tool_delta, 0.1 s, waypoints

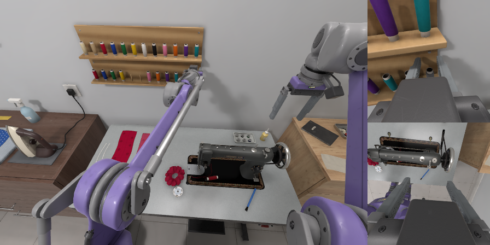R 348 362 381, 0 100 0, 100 0 -7, 80. L 58 369 723, 16 24 96, 99 0 -16, 34. Camera 795, 0 72 70, 100 0 0

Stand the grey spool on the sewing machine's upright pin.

R500500500 L487500503
